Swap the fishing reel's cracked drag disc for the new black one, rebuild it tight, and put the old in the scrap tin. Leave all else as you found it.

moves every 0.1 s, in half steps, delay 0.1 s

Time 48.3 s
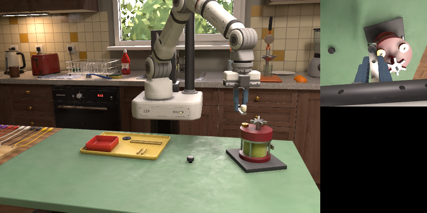C513 R561565501501600500600499494016e524463577

R408554568501536502500
R412560566501536502500
R412564563500536500500
R417572560500534500500
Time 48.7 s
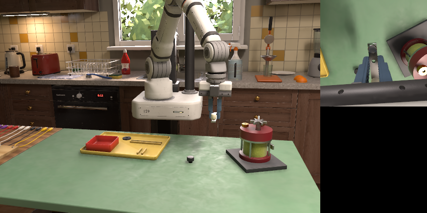C513 R543577515500600500595500469016e516458581

R424578556500534500500
R439584546501534502500
R457588532501530502500
R476580518500518500500
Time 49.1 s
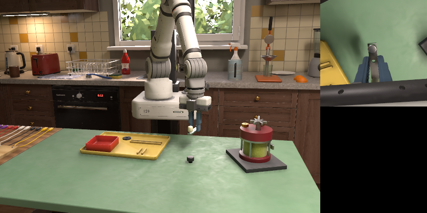C513 R528593525500600500585500447016e513460576

R490564506500508500500
R498544501
R503528501
R502512499
